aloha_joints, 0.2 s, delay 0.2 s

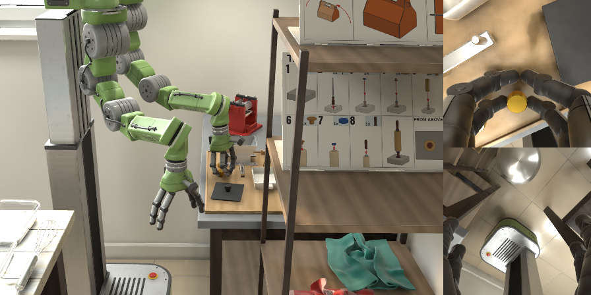R joints 52 -30 80 53 134 128 -138, 315 -494 87, 0 0 -100, -76 -65 0, 126, tips 18 -74 147, 18 74 147, -18 74 147, -18 -74 147. L joints -39 -5 54 48 33 -108 134, 456 -98 33, 12 -7 -99, -49 -87 0, 1, tips 18 11 143, 18 -6 142, -18 -18 146, -18 19 146. Torso joints 807. Base. Camera 429 -1801 869, 1 92 -40, 100 0 2
[-0.677, -0.091, 0.940, 0.842, 0.582, -1.887, 2.339, 0.01, 0.018, 0.011, 0.143, 0.018, -0.006, 0.142, -0.018, -0.018, 0.146, -0.018, 0.019, 0.146, 0.901, -0.516, 1.392, 0.917, 2.341, 2.239, -2.408, 1.00, 0.018, -0.074, 0.147, 0.018, 0.074, 0.147, -0.018, 0.074, 0.147, -0.018, -0.074, 0.147, 0.807, 0.000, 0.000, 0.000]

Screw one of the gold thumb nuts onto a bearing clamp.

[-0.660, -0.167, 1.043, 0.903, 0.617, -1.958, 2.382, 0.00, 0.018, 0.011, 0.143, 0.018, -0.004, 0.141, -0.018, -0.005, 0.141, -0.018, 0.005, 0.141, 0.901, -0.518, 1.393, 0.918, 2.341, 2.240, -2.409, 1.00, 0.018, -0.074, 0.147, 0.018, 0.074, 0.147, -0.018, 0.074, 0.147, -0.018, -0.074, 0.147, 0.807, 0.000, 0.000, 0.000]
